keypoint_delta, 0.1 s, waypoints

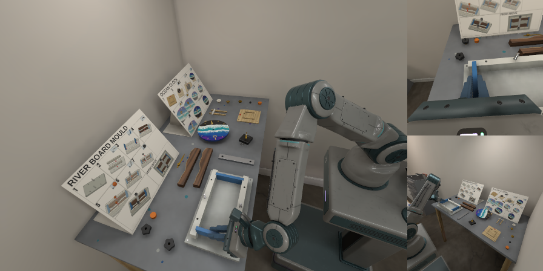R -27 634 234, -78 58 26, 32 1 95, 11. Base. Camera 704, -6 66 75, 100 9 0

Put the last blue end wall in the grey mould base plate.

R500508500503499510496499490 B500500500
